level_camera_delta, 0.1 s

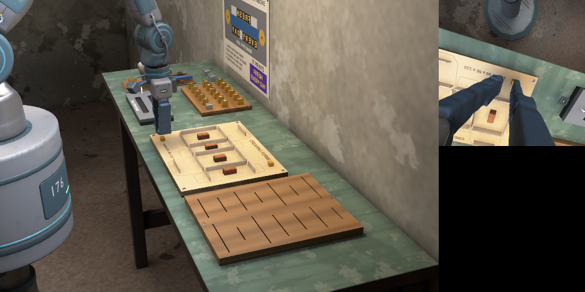R -172 615 1452, 1 100 1, -31 -1 95, 19. Base. Camera 651, -1 42 91, 100 3 0

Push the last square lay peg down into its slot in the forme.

R510470493499504500540 B500500500
